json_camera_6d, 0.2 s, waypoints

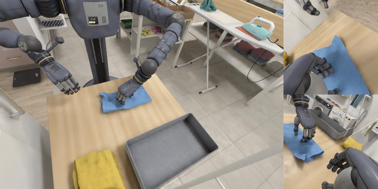R -318 -37 611, 16 62 77, 75 43 -50, 31, tips 15 24 124, 21 69 125, 4 70 125, -13 70 122, -28 72 109. L -88 16 706, -12 62 77, 89 -28 36, 37, tips 15 -21 124, 21 -72 125, 4 -73 126, -12 -73 122, -28 -75 109. Base. Camera 1389, 12 -62 -77
{"right": {"position": [-0.318, -0.037, 0.611], "rotation": [0.641, -0.656, 0.398, 0.751, 0.430, -0.500], "gripper": 0.031, "thumb": [0.015, 0.024, 0.124], "index": [0.021, 0.069, 0.125], "middle": [0.004, 0.070, 0.125], "ring": [-0.013, 0.070, 0.122], "little": [-0.028, 0.072, 0.109]}, "left": {"position": [-0.088, 0.016, 0.706], "rotation": [-0.445, -0.729, 0.520, 0.888, -0.284, 0.361], "gripper": 0.037, "thumb": [0.015, -0.021, 0.124], "index": [0.021, -0.072, 0.125], "middle": [0.004, -0.073, 0.126], "ring": [-0.012, -0.073, 0.122], "little": [-0.028, -0.075, 0.109]}, "base": [0.000, 0.000, 0.000]}

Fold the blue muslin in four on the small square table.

{"right": {"position": [-0.317, -0.037, 0.611], "rotation": [0.642, -0.655, 0.398, 0.750, 0.430, -0.502], "gripper": 0.031, "thumb": [0.015, 0.024, 0.124], "index": [0.021, 0.069, 0.125], "middle": [0.004, 0.070, 0.125], "ring": [-0.013, 0.069, 0.122], "little": [-0.027, 0.071, 0.109]}, "left": {"position": [-0.088, 0.019, 0.710], "rotation": [-0.445, -0.729, 0.520, 0.888, -0.284, 0.362], "gripper": 0.037, "thumb": [0.015, -0.021, 0.124], "index": [0.021, -0.073, 0.125], "middle": [0.004, -0.073, 0.126], "ring": [-0.012, -0.073, 0.122], "little": [-0.027, -0.074, 0.109]}, "base": [0.000, 0.000, 0.000]}
